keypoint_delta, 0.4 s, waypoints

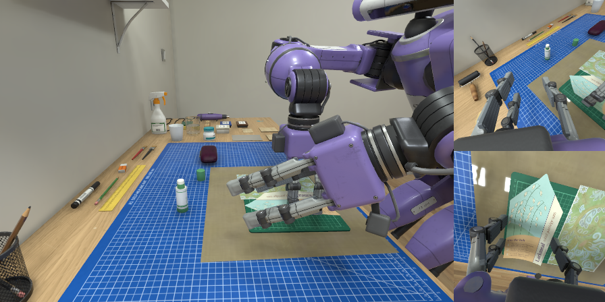R 160 284 520, 0 100 0, -4 0 100, 98. L 47 183 349, -76 50 41, 48 0 88, 58. Camera 339, 0 31 95, 100 1 0

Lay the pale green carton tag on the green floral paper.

R497499572502500505502499496 L500500500
